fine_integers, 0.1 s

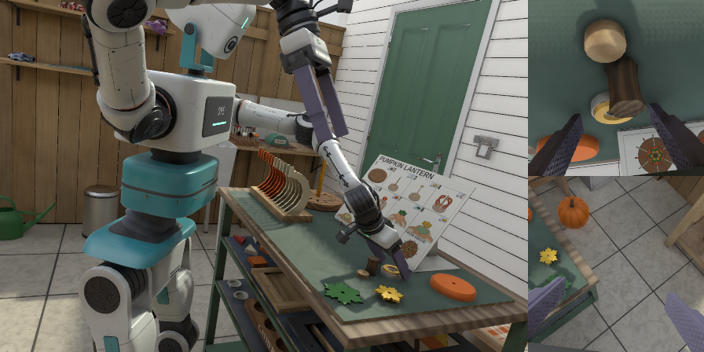R 441 -252 401, 49 -9 -87, -17 -99 0, 128. L 667 106 33, 53 41 -74, -62 79 0, 86. Base. Camera 459 -904 459, -18 95 -24, 96 22 16
44139,-25204,40096,29781,-2540,7995,12800,66668,10617,3333,-7930,22995,3031,8608,0,0,0

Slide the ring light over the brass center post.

44130,-25184,40130,29778,-2534,7997,12800,66763,10594,2832,-7931,22980,3020,8608,3,2,0
